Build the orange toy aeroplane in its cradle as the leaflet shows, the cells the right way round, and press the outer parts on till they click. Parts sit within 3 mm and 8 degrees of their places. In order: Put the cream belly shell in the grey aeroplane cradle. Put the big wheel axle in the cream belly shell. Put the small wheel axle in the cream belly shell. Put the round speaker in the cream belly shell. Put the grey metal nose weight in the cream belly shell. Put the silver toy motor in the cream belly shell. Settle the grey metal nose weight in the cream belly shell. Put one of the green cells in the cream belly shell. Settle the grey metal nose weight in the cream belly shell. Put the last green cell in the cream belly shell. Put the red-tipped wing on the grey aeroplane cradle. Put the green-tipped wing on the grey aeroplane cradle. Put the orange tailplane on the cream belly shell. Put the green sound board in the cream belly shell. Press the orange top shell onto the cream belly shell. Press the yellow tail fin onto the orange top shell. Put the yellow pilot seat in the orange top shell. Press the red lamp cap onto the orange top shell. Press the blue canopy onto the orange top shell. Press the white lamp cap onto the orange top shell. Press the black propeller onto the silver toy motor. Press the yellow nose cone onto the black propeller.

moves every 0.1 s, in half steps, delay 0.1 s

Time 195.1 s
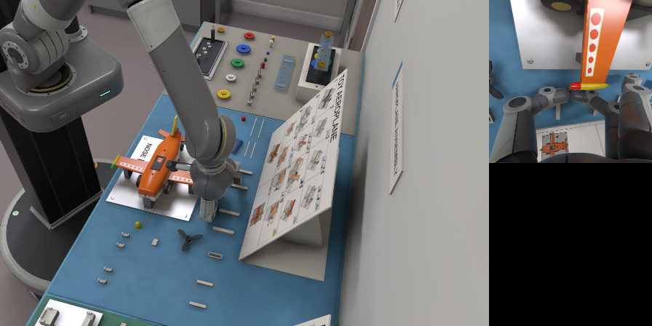C548 R496722412504598519522481596000t500487657i530604673m500509660r470605671e442587450

R498498496500510500500
R497498491500516500500
R495498485500524500500r500495502
R491498480500530500500
R489500476500534500500
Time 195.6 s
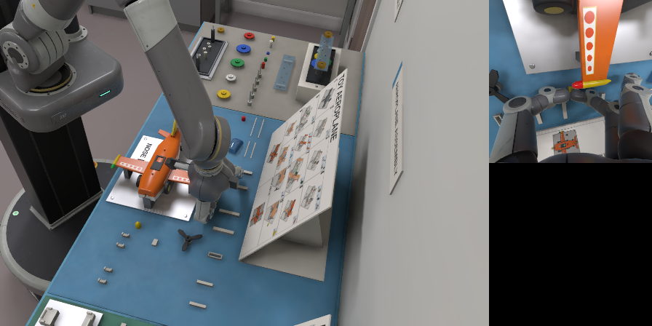C548 R496722410507598518536481591000t500487657i530603673m500509660r470597675e442586450

R490500475500538500500
R489500473498540499500e500498507
R486498477498540499500
R484498480500538500500
R484500480500536500500
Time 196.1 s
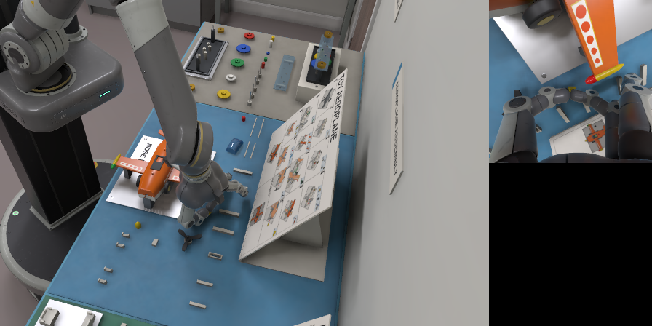C548 R493722403513598514567481572000t500487657i530603673m500509660r470595676e441585451

R485502483500532500500
R486500488500528500500
R491500492500522500500
R494502494500518500500
R495502497
